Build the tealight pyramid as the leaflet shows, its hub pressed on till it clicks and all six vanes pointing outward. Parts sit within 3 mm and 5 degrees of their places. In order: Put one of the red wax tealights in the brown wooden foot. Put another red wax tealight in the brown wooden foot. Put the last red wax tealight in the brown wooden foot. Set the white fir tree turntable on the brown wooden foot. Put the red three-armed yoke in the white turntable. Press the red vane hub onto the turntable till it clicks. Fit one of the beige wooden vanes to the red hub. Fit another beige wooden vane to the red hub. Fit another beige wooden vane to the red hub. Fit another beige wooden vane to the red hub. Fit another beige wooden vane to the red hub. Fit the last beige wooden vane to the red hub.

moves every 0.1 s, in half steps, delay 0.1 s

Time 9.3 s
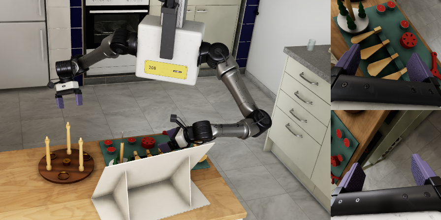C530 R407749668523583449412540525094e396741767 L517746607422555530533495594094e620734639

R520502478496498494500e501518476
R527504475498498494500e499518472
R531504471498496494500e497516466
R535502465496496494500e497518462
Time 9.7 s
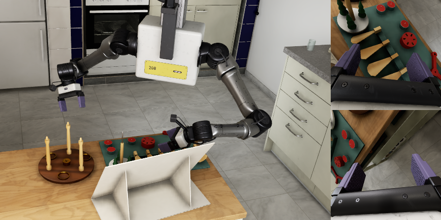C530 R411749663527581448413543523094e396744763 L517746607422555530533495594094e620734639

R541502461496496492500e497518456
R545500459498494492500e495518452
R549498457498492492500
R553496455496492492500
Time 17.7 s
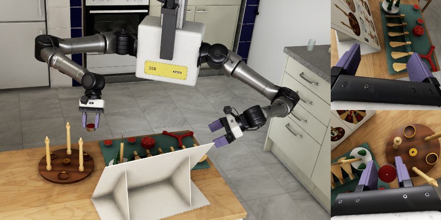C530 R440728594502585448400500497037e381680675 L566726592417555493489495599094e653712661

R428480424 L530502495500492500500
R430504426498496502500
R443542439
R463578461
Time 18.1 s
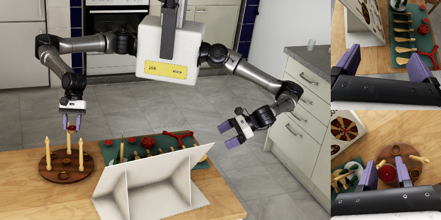C530 R425723578503585448400500494037e382679673 L574726591417555487482496598094e657708665

R480604482500500500500
R494614494
R500612500e510542488
R502608502 L502500500
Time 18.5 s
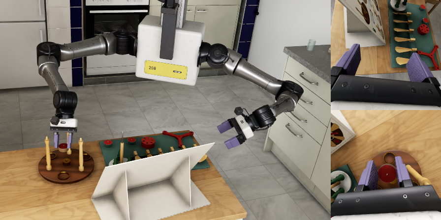C530 R419742572504585448400500494037e384688670 L574726591417555487482496598094e657708665

R500590502
R502566502
R500534500
R500514500
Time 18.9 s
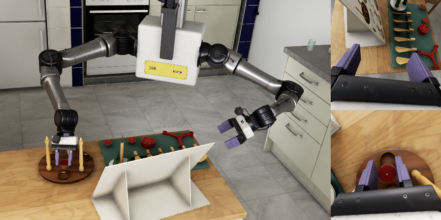C530 R420761572504585448400500494037e386696668 L574726591417555487482496598094e657708666

R500502500
hold
hold
R500500502506500500500
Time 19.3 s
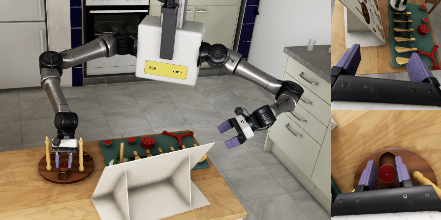C530 R420763572504585448400500494037e387697668 L574726591417555487482496598094e657708666

R500502502514500500500
R500506502518500502500
R500508502516500502500
R500510502514500500500
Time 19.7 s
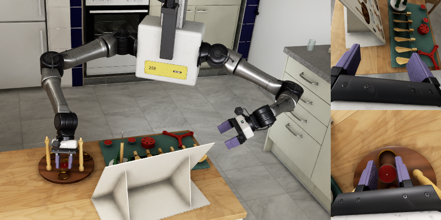C530 R420764573503590456400500494037e388697665 L574726591417555487482496598094e657708666

R500510502512500500500
hold
hold
hold
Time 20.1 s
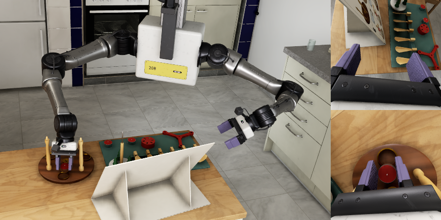C530 R420765573503593462400500494037e390697663 L574726591417555487482496598094e657708666

R500508488
R501514474
R503518472
R502518478
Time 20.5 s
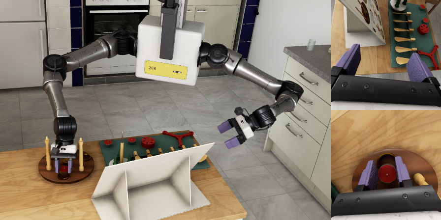C530 R420767570503593462400500494037e392698661 L574726591417555487482496598094e657708666

R502522490
R502526498
hold
hold
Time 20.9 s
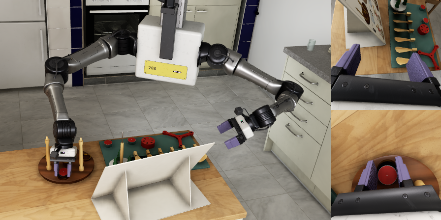C530 R420769567503592462400500494038e395700659 L574726591417555487482496598094e657708665

hold
hold
R502502504
R502488504
R502476502
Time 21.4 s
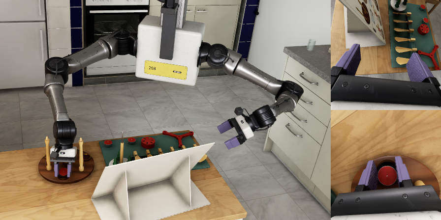C530 R420769568502592462400500494037e395700659 L574726591417555487482496598094e657708666

R500472500
R500482500
hold
R500500500
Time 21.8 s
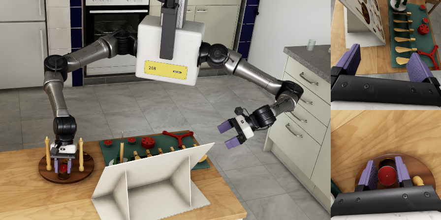C530 R420765568503592462400500494037e394698660 L574726591417555487482496598094e657708665

hold
R500500500
R500500508494500500500
R500500516490500500500
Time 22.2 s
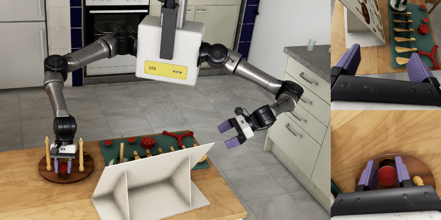C530 R420765568503592462400500494037e394698660 L574726591417555487482496598094e657708666

R498502520488500500500
R500506518488500498500e480496522
R500506514488500498500
R500504510492500500500
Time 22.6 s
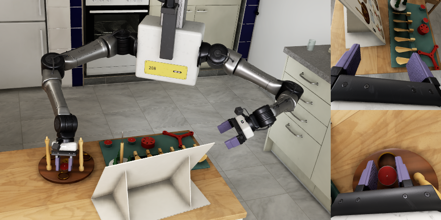C530 R420766572503589454400500494037e390698664 L574726591417555487482496598094e657708666

R500504506496500500500
hold
hold
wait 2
R500508486
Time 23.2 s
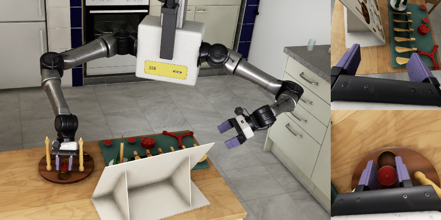C530 R420766573503587451400500494037e388698666 L574726591417555487482496598094e657708666

R501516472
R503518470
R502518478
R502522488
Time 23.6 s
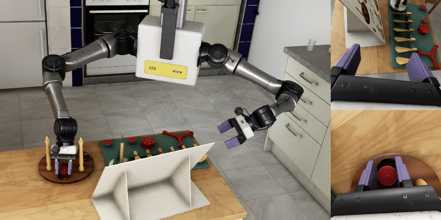C530 R420768568503587451400500494037e391700663 L574726591417555487482496598094e657708666

R502524496
R502522500
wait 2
R504508502
R504496500
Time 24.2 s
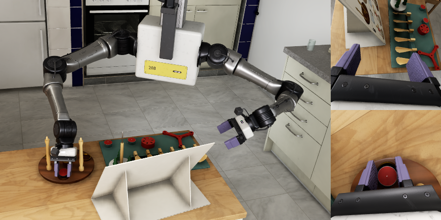C530 R420769567503587451400500494037e393700662 L574726591417555487482496598094e657708666

R504484500
R502474500
R498480500
hold
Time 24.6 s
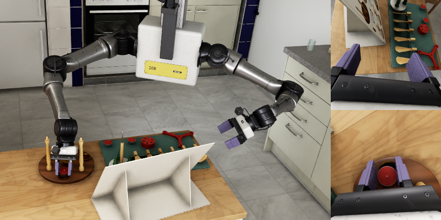C530 R420767567503587451400500494037e392699662 L574726591417555487482496598094e657708666

hold
hold
R498504494
R498506490
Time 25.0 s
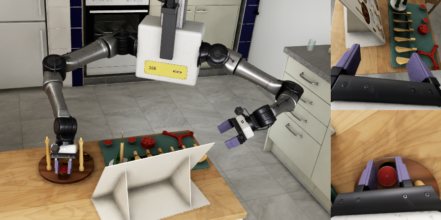C530 R420766567503587451400500494037e392699662 L574726591417555487482496598094e657708666

R500510492
R500512496
R500512500
R500510502
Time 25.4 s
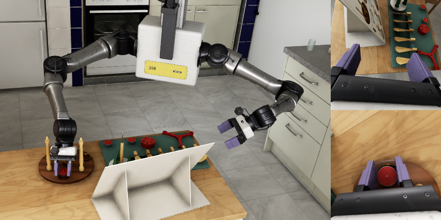C530 R420768565503587451400500494037e393700661 L574726591417555487482496598094e657708666

R500510502
R500508502
hold
hold
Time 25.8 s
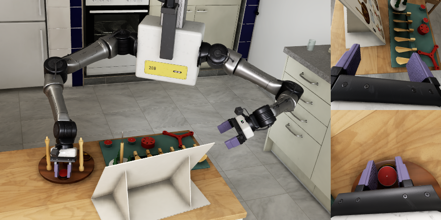C530 R420769566503587451400500494037e393701661 L574726591417555487482496598094e657708666

R500502498
hold
R500504498
R500508500
R500510500
R500514502
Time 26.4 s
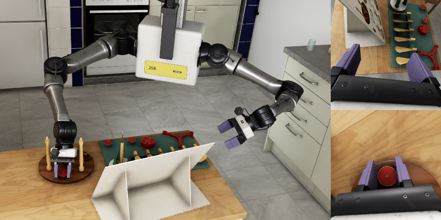C530 R420769565503587451400500494037e393701661 L574726591417555487482496598094e657708666

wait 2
R500506500
R500500498
R500498496
hold
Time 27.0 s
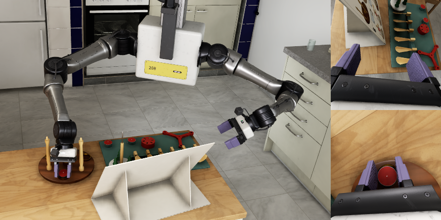C530 R420769565503587451400500494037e393701661 L574726591417555487482496598094e657708666

hold
hold
R500498500500500500517
hold
R500500500
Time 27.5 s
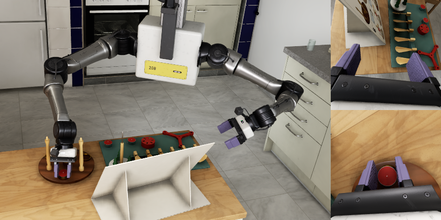C530 R420769565503587451400500494037e394701661 L574726591417555487482496598094e657708666

hold
hold
hold
hold
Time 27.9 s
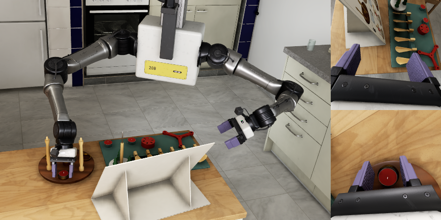C530 R420769565503587451400500494054e394701661 L574726591417555487482496598094e657708666

hold
R500496500
R500472500
R500444500
R498416500e484452510
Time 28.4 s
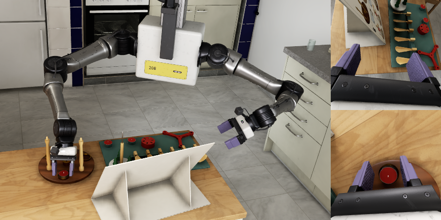C530 R420765565503587451400500494054e393700661 L574726591417555487482496598094e657708666

R500400500e486444506
R500390500
R502392502
R506394510500498500500
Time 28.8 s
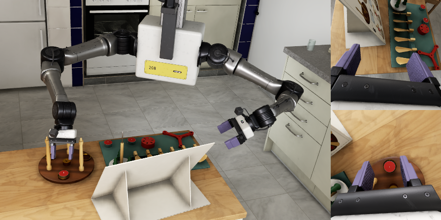C530 R420744565503587451400500494054e390689663 L574726591417555487482496598094e657708666

R513400524500496500500
R527426551500494500500
R540458575500492500500
R548494589500490500500e467490545
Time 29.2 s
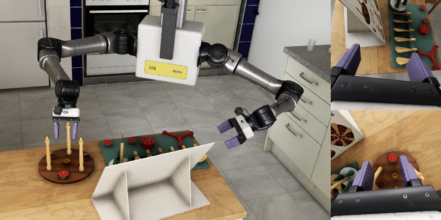C530 R424726573505587451400500491054e386681667 L574726591417555487482496598094e657708666

R550516591498488500500e469496545
R550532593500488500500
R550538593500488498500
R550540591500488498500
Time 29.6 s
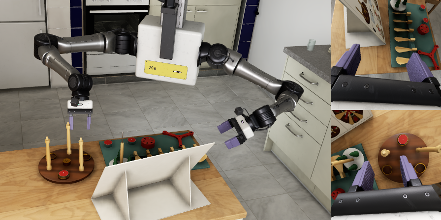C530 R434729592508587451402499482054e379680677 L574726591417555487482496598094e657708666

R550540591500490500500
R550538591500490500500e487514524
R548540591500488498500e488516522
R548542589500488498500e490520520
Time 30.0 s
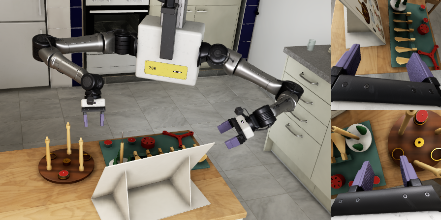C530 R445737611512586451403500475054e376684683 L574726591417555487482496598094e657708666

R546548587500490500500e494526512
R542562579500492500500
R535572565500492500500
R521580540
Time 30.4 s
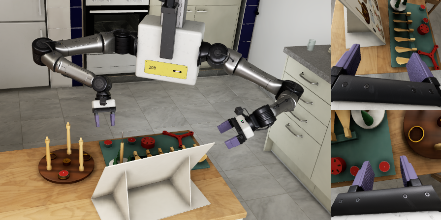C530 R454748629516586451405500468054e374689686 L574726591417555487482496598094e657708666

R510578516
R502562502e506530494
R500540500
R498518500
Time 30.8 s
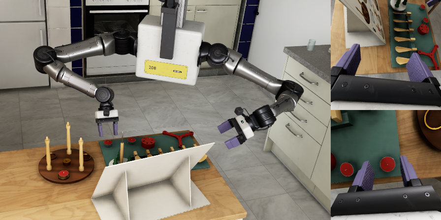C530 R456763632517586452406500467054e376699685 L574726591417555487482496598094e657708666

hold
R500500500
hold
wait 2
R504516488
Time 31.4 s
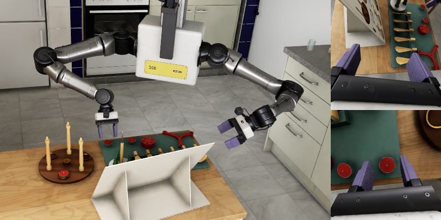C530 R456764632517586452406500467054e376700685 L574726591417555487482496598094e657708666

R508532480
R506536484
R502528494 L500500500
R498516500
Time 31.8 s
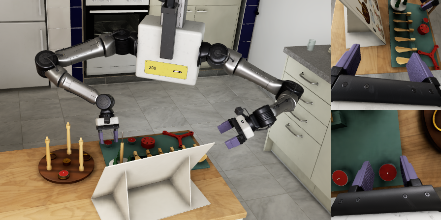C530 R457770629517586452406500467054e378703683 L574726591417555487482496598094e657708666

hold
hold
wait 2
R500498500500500500479
hold
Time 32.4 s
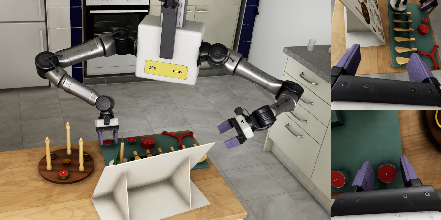C530 R457771630517586452406500467054e378704683 L574726591417555487482496598094e657708666

R500500500
hold
hold
hold
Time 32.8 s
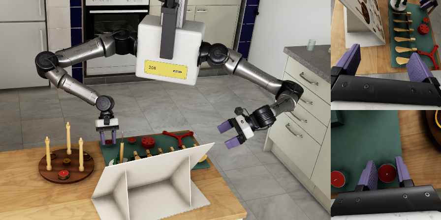C530 R457771630517586452406500467038e378704683 L574726591417555487482496598094e657708666

R500496500
R498476498500500500495e496480498
R488452498
R454446493
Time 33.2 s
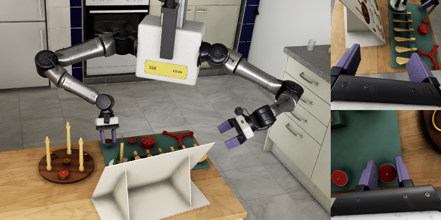C530 R457768629517586452406500467037e378703683 L574726591417555487482496598094e657708666

R420454488
R400462484
R396466482e468458577
R396468482e474462573
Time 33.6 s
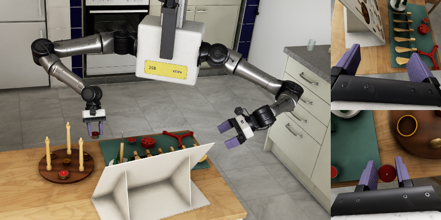C530 R440758627517586452406500467037e371694694 L574726591417555487482496598094e657708666

R394468484e481470570
R394470484
R394470482
R394474478
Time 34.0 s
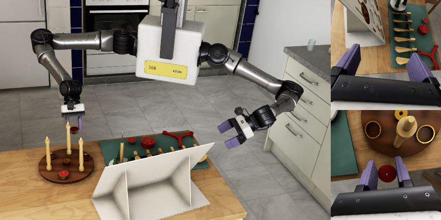C530 R418752623517586452406500467037e367687709 L574726591417555487482496598094e657708666

R399482472
R415506454
R439532439
R477554432
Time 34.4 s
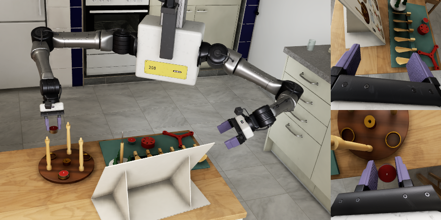C530 R398750615517586452406500467037e366686714 L574726591417555487482496598094e657708666

R505564438e518512420
R517554454
R513536470
R508520486
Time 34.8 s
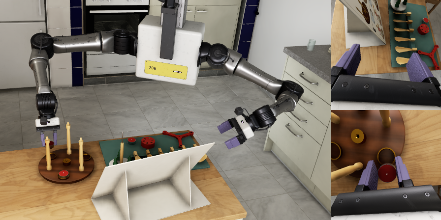C530 R398761604517586451406500467037e369689700 L574726591417555487482496598094e657708665

hold
hold
R500500500
R500500498
R504506486
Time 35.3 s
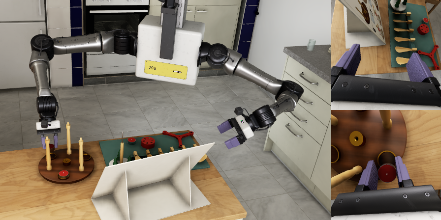C530 R398763603517586451406500467037e370690697 L574726591417555487482496598094e657708665

R509514474502500500500
R511518472
R508518480
R504518490
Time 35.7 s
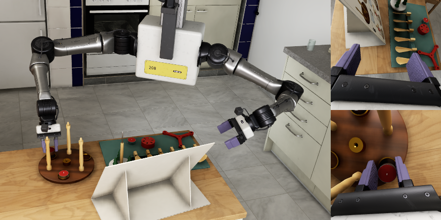C530 R400765598517586452406500467037e372691692 L574726591417555487482496598094e657708666

R500518496
hold
hold
hold
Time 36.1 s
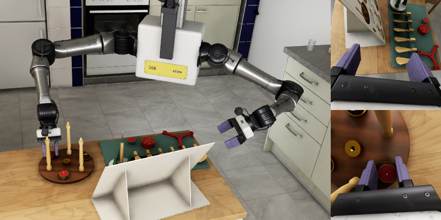C530 R400769597517586452406500467037e373693690 L574726591417555487482496598094e657708665

R500500500500500500517
hold
hold
hold
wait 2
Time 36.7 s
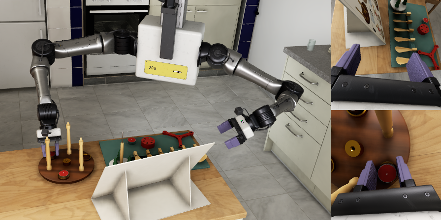C530 R400769597517586452406500467046e373693690 L574726591417555487482496598094e657708665

R500496502
R498474506
R496446512
R492420522
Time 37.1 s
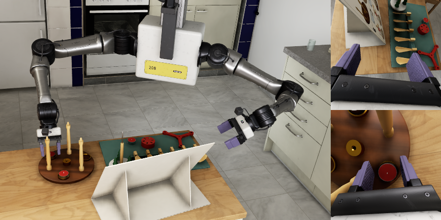C530 R400767598517586452406500467054e372692691 L574726591417555487482496598094e657708666

R489406530
R487400534
R487398536e485466554 Le500500500
R491398536
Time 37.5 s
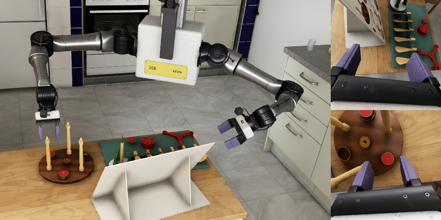C530 R398748603516586452406500467054e369686701 L574726591417555487482496598094e657708666

R497402538504502502500
R517418546510506504500
R541438551516510506500
R567480547520514510500
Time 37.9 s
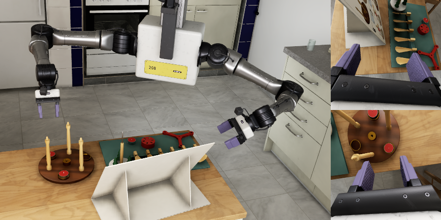C530 R398728612514588454405499469054e367681711 L574726591417555487482496598094e657708666

R583522540522516512500
R591546534520518514500e513486440
R591550532516518514500
R589548530510518514500
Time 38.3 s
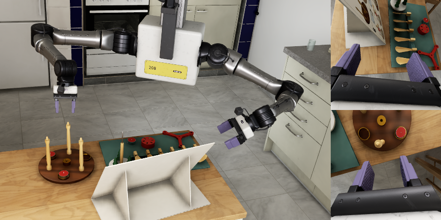C530 R414729621502594466402495480054e368678705 L574726591417555487482496598094e657708665

R589548530506518512500
R591548530500516510500
R591548528496516510500
R591548528494516508500e546518407
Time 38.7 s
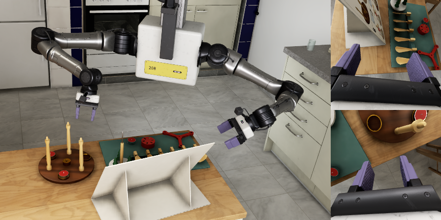C530 R433739627489595470401486492054e374678688 L574726591417555487482496598094e657708665

R591546528490514504500e554526409
R591546528486514498500e558536413
R591548528484514496500
R593546526482512490500
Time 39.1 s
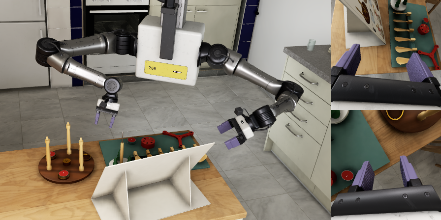C530 R452750633482592465402482504054e385684669 L574726591417555487482496598094e657708665

R593548526482512486500
R589544526482510484500e567570447
R582540522484510484500e565566457
R562530515488506488500e551552471
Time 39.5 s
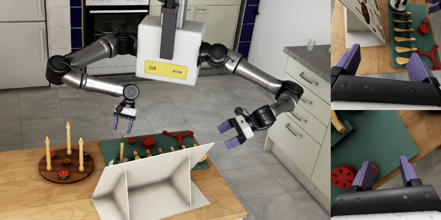C530 R472759639486588455401492514054e399698655 L574726591417555487482496598094e657708665

R540520511492504492500e534534483
R518510506496502496500
hold
R500500500
